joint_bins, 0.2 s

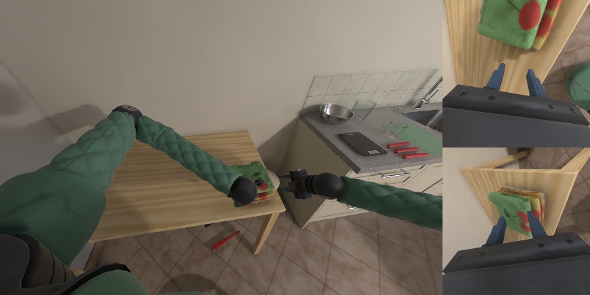R joints 73 61 -100 131 -143 41 -34, 632 -149 963, 49 49 -73, -65 -36 -67, 45. L joints 81 32 -111 135 39 -98 45, 540 60 949, 51 18 -84, -75 -39 -54, 46. Torso joints 788. Base. Camera 145 19 1555, 73 19 -66, 25 -97 0

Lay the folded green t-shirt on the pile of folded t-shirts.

137 131 127 128 145 128 119 112 132 142 132 133 139 139 118 113 128 128 128 128
